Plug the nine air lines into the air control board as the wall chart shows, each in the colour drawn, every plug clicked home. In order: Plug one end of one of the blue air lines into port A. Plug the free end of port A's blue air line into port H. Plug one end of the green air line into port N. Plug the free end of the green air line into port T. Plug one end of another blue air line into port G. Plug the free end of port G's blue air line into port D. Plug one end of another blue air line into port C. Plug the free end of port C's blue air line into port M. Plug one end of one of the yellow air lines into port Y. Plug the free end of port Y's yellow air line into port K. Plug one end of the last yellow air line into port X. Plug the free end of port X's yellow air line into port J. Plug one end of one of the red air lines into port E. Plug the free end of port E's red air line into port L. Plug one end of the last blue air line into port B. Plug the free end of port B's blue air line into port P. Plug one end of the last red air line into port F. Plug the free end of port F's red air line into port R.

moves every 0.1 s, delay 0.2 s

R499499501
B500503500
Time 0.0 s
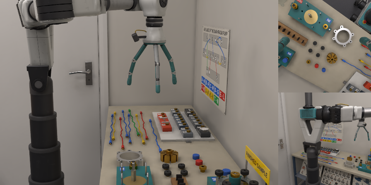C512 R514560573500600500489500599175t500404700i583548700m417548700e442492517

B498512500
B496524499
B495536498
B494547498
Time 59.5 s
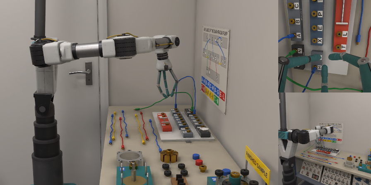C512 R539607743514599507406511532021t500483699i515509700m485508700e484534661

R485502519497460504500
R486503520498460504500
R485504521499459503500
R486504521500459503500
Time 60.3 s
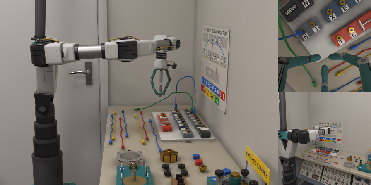C512 R528610756497600509419503442021t500483699i515509700m485508700e485539673

R486505523504460503500
R486506522505460503500
R486507522506460503500
R486506522507460502500
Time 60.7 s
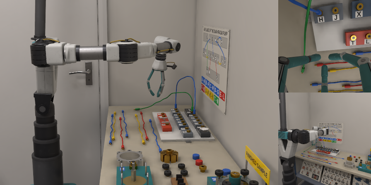C512 R524612764489599510454504411021t500483699i515509700m485508700e485543680

R486507522508460502500
R486507522509460502500
R486508522509461502500
R486509521510461502500
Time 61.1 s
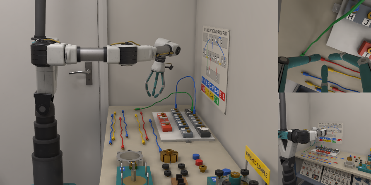C512 R519614771480597512499512401021t500483699i515509700m485508700e484546688

R486510521511461502500
R487511520512461502500
R488512520512462501500
R488514519513462501500
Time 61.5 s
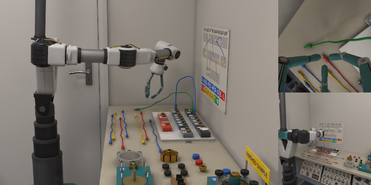C512 R514617778472595513542524413021t500483699i515509700m485508700e483550696

R488514519514463501500
R488514517514464501500
R489513516513468501500
R491511514512472501500
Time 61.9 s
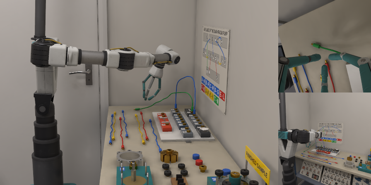C512 R510622784465593514574537443021t500483699i515509700m485508700e480555704

R493508510509480501500
R495504506
hold
R498500501
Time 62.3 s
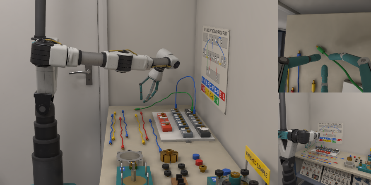C512 R507625788460590514585543469021t500483699i515509700m485508700e478557710

hold
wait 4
R498499499
hold
R498499500500499500500
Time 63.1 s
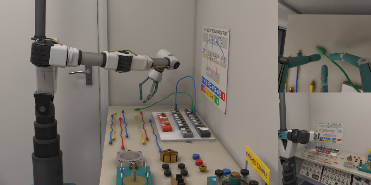C512 R507626788460590514585543470021t500483699i515509700m485508700e478557710

hold
R498499501
hold
R498501500500501500500
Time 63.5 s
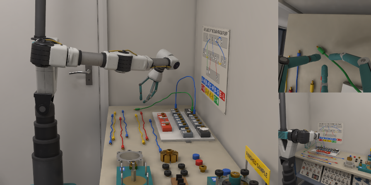C512 R507626788459590514585543470021t500483699i515509700m485508700e478557710

R493509501502502505500
R488519502504503510500
R485527503505503512500
R486529503504503511500
